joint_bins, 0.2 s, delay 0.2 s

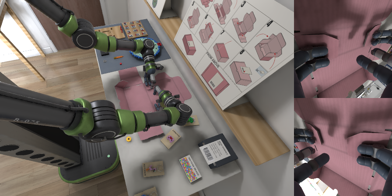R joints 0 26 44 73 -93 77, 548 -39 29, -17 56 -81, 1 -82 -57, 47, tips 0 -32 129, 12 33 131, -12 31 131. L joints 1 25 46 73 -93 77, 547 49 30, -17 -56 -81, 0 -82 57, 47, tips 0 32 130, 12 -33 131, -12 -31 131. Torso joints 682. Base. Camera 346 -415 723, 20 49 -85, 95 -32 3

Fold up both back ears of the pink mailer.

124 131 141 107 120 156 69 128 131 128 128 126 128 128 126 128 124 128 146 107 120 158 68 128 126 128 128 129 128 128 130 128 128 128 128 128
